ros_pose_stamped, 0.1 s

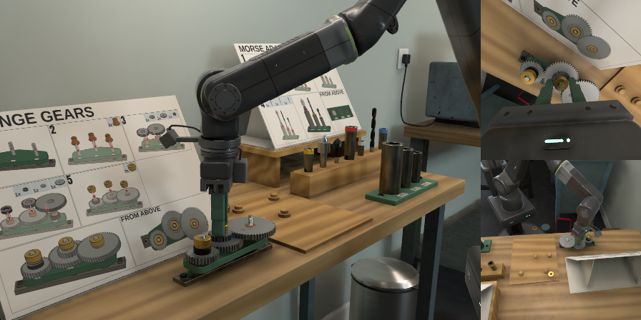R 615 156 61, 0 0 -100, 16 -99 0, 33. Camera 374 917 365, 25 -94 -23, -97 -26 0
pose: {position: {x: 0.6154, y: 0.1561, z: 0.0610}, orientation: {x: 0.997, y: 0.081, z: 0.001, w: 0.000}}
gripper: {position: 0.0327}

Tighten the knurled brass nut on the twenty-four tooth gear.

pose: {position: {x: 0.6155, y: 0.1559, z: 0.0611}, orientation: {x: 0.997, y: 0.081, z: 0.000, w: 0.001}}
gripper: {position: 0.0137}
